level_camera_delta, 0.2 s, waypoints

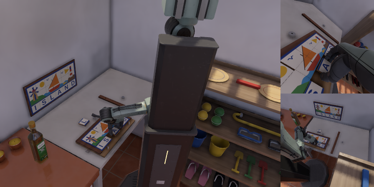R -85 1104 1082, 0 100 -1, 47 1 88, 51, tips 20 20 149, 31 90 150, 8 90 150, -14 52 67. Base. Camera 1145, 5 59 81, 100 -8 0

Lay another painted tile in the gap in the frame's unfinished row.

R498508501500499500485t500510499i500496500m499495499r500500500 B500500500
